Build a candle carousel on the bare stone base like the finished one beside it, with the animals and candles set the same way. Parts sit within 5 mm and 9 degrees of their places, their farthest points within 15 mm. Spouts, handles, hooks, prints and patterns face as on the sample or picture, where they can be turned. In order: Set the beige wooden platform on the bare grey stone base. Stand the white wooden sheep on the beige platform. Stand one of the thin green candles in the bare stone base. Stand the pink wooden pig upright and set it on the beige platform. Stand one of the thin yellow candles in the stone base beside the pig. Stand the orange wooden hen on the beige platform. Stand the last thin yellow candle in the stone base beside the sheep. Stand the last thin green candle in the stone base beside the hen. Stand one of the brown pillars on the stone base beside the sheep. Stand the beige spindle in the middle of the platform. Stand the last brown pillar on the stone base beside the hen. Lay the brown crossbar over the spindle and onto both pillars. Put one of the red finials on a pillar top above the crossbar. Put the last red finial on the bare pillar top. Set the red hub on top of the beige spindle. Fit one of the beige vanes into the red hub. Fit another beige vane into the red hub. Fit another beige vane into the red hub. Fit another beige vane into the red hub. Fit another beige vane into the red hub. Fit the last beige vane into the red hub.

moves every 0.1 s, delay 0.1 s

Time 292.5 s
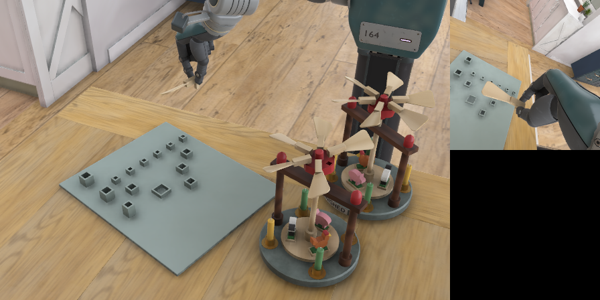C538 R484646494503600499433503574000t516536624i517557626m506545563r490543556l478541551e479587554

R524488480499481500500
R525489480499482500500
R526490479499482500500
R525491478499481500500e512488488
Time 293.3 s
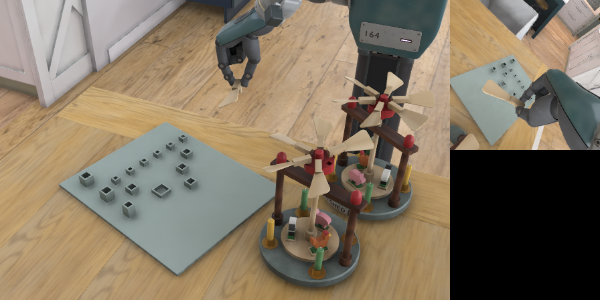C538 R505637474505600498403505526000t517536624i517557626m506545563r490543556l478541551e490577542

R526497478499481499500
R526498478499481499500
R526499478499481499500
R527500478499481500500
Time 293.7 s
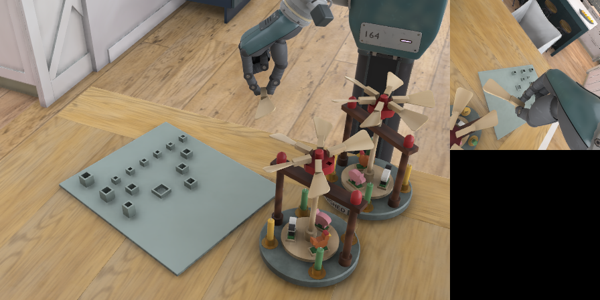C538 R515635464506600499400506497000t517536624i517557626m506545563r490543556l478541551e494575536

R527501478499481500500
R527503478499481499500e509499487
R526505478499481499500
R526507479499481499500e504508485
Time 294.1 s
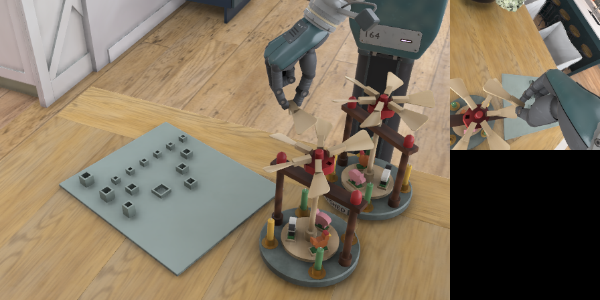C538 R526636454507600500405507468000t517536624i517557626m506545563r490543556l478541551e498575530

R526510480499482499500e502512485
R524513480499482499500
R522518482499481499500
R520521486499482499500
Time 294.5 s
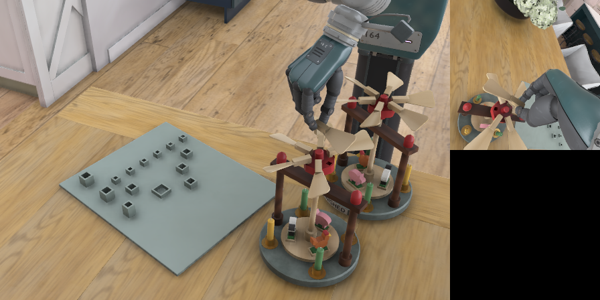C538 R537641445508600501418508443000t517536624i517557626m506545563r490543556l478541551e500579523

R515521491499485499500
R509518496500489499500
R504514499500493499500
R503511500499496500500
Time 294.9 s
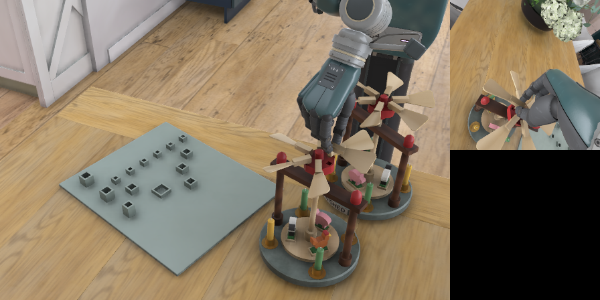C538 R542649441509600503432508427000t517536624i517557626m506545563r490543556l478541551e500585519

R502507501499498500500
R502503501
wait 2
R501500501500500501500
R501501501500500503500
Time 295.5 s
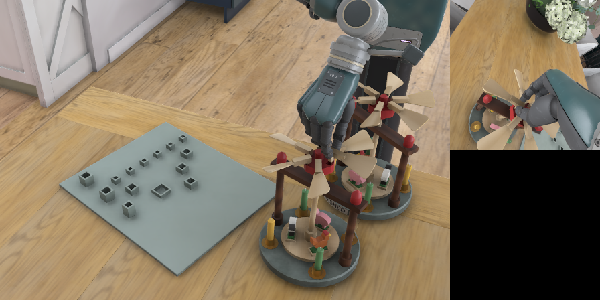C538 R542651441509600502434508426000t517536624i517557626m506545563r490543556l478541551e499586519

R502501501499500504500t501515495
R502501500499500504500
R502501500499500504500
R501502501499500504500
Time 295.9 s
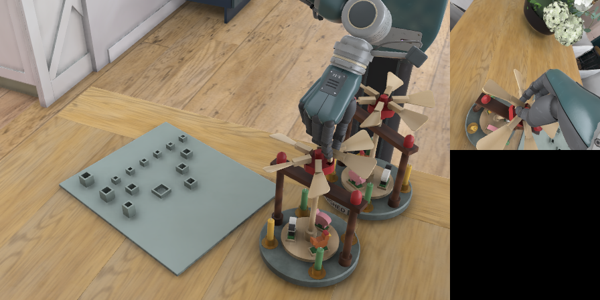C538 R542651441505600502434504425000t517536624i517557626m506545563r490543556l478541551e500585518

hold
hold
hold
R502501500500502500500
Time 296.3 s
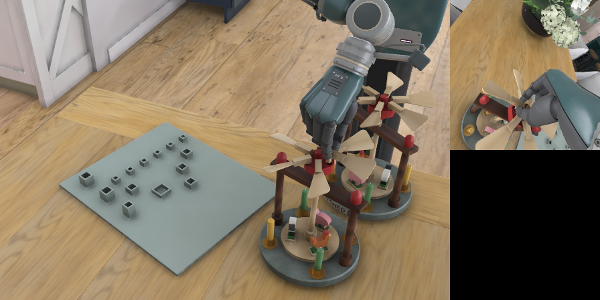C538 R542652441501600501433501425000t517536624i517557626m506545563r490543556l478541551e501585517

R502502500500503500500
R502503501500502500500
R501503501
R501503501
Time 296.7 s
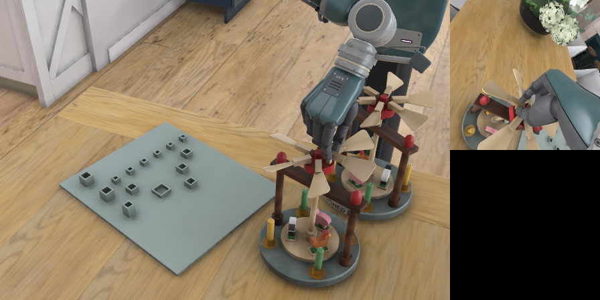C538 R542652441501600501431502427000t517536624i517557626m506545563r490543556l478541551e502585517

R502503500
hold
hold
R501501501
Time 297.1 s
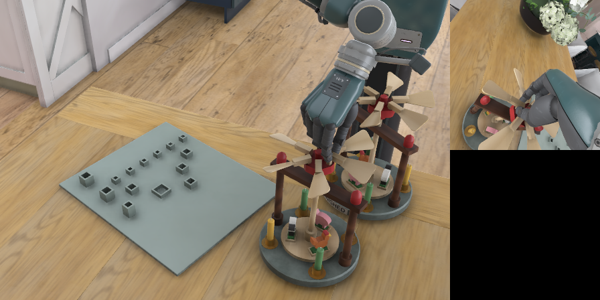C538 R542653441501600501431502427000t516536624i517557626m506545563r490543556l478541551e502585516

hold
hold
R502503501500500501500
R504504501499500502500
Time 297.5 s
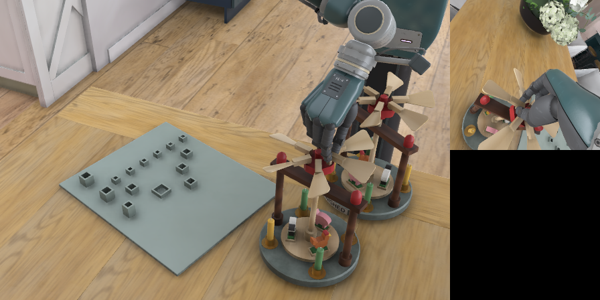C538 R542653441501600501431502427000t517536624i517557626m506545563r490543556l478541551e502585516

R504506501499499503500
R504506501499499503500
R504506501
R504506501500500502500
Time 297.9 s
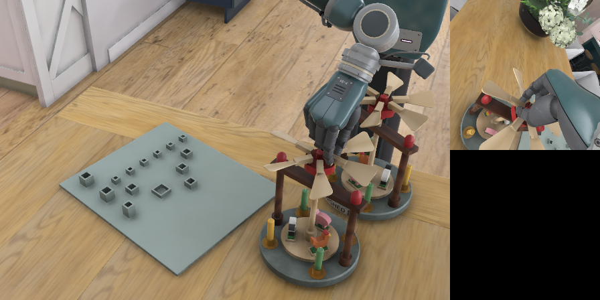C538 R543655441498600499432498427000t517536624i517557626m506545563r490543556l478541551e503585515

R502505501500500502500
hold
hold
hold
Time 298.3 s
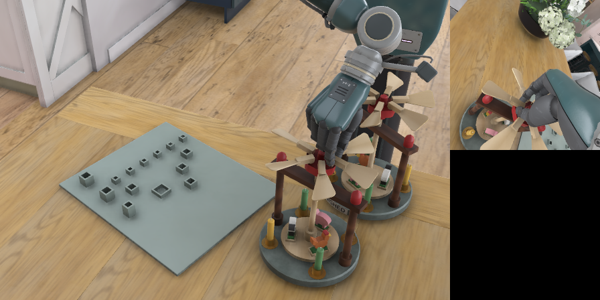C538 R543655441496600499432497427000t517536624i517557626m506545563r490543556l478541551e504585514

R501503500501499500500
R501505500502499499500
R501506500503499499500
R500506501503498499500
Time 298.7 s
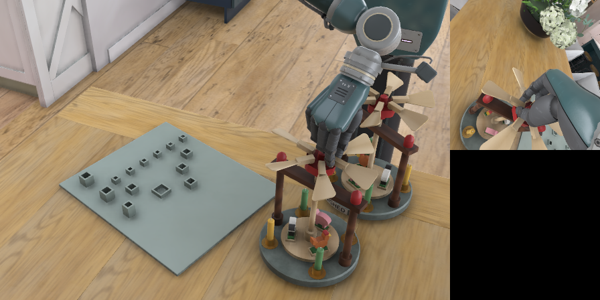C538 R543656441497600501433498426000t517536624i517557626m506545563r490543556l478541551e504585514

R501506501
R501506501502499500500
R501505501502499500500
hold
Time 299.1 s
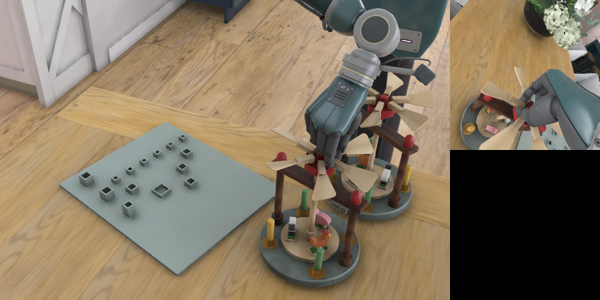C538 R543657441497600504435501424000t517536624i517557626m506545563r490543556l478541551e503586514

hold
R501502501t502511496i501488495
R501500501t501504499i500496499
R501500501t500499500i500501500
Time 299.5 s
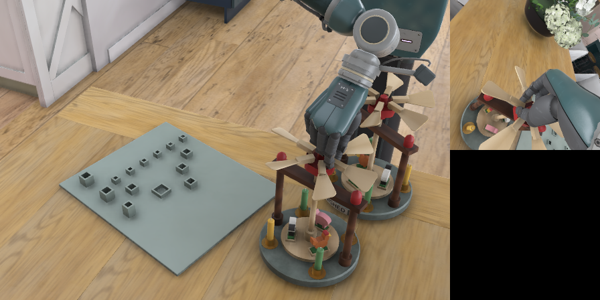C538 R543657441497600504435501424000t517536624i517557625m506545563r490543556l478541551e503586514

R501500500t500499500i500501500
R501500500t500498500i500502500
Rt500498500i500502500
Rt500498500i500502500
Rt500498500i500502500
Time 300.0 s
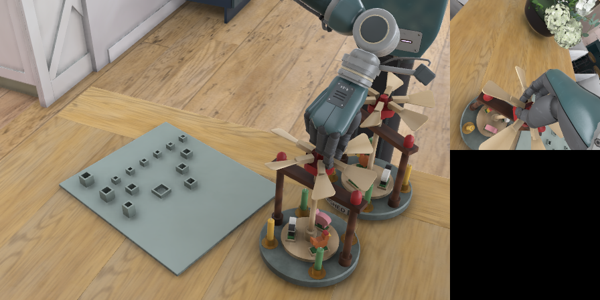C538 R543657441497600504435502424003t517534624i517559626m506545563r490543556l478541551e503586514

R502499501i500502500
R502493500
R502488500t500499500
R503485499m500500501r500500501e503490504
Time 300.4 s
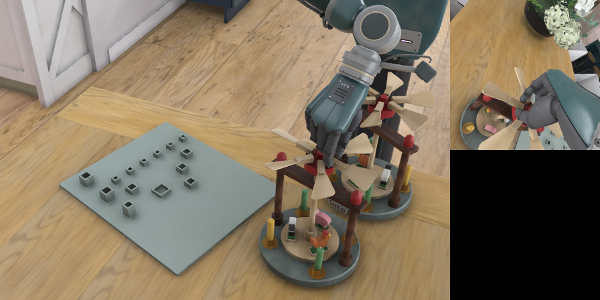C538 R543654441497600504435502424006t517532624i517561626m506545563r490543556l478541551e503586514

R503486499t499500500i499500500m500499505r500499502l501498503
R502492500m500500506r500498506l501498505
Ri499500500r500499504l500499504
Ri499500500m500501504l500500502
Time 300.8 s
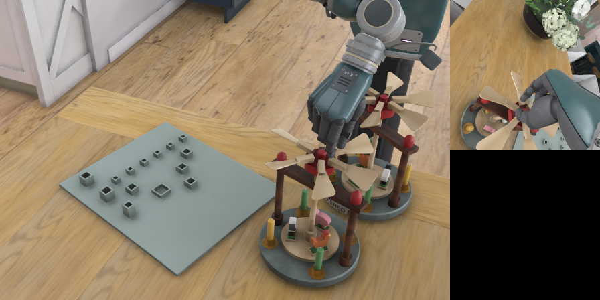C538 R544650441497600504435502424006t516532624i516562626m506544568r490541560l479539555e504583515

Rt499500500m500500502r500498503l500500502
Rt499497500i499503500m500500502r500498504
R502499500500502500500t499492500i499508500m500500502
R502498500500505500500t500493500r500500502l501500502
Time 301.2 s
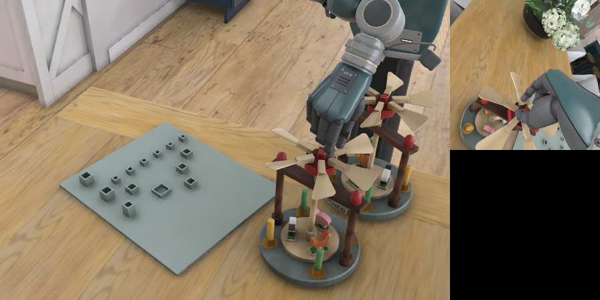C538 R544650441497600504435502424009t515530624i515563626m506545571r490539564l478539557e504583516

R501498501500506500500m500500502r500501501
R501500501500506500500m500499501r500501501
R501500501499507500500m500499501l500500501
R501500501500507500500m500499501
